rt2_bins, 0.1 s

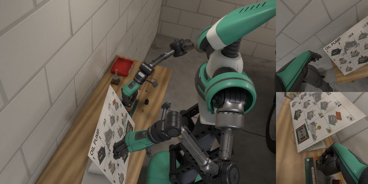R 425 -37 86, 1 1 -100, 74 67 1, 1, tips 15 35 123, 16 58 124, 6 44 69, -10 41 61, -21 40 56. L 372 465 342, 0 0 -100, -100 0 0, 96, tips 15 12 123, 21 -106 124, 4 -106 125, -13 -107 122, -28 -104 102. Base. Camera 390 1023 1132, 0 -74 -67, -99 -9 11

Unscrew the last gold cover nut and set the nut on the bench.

0 128 128 128 128 128 164 255 128 129 128 128 127 128 128 128 127 128 128 127 128 128 127 128 128 128 128 128 128 0 128 128 128 128 128 128 128 128 128 128 128 128 128 128 128 128 128 128
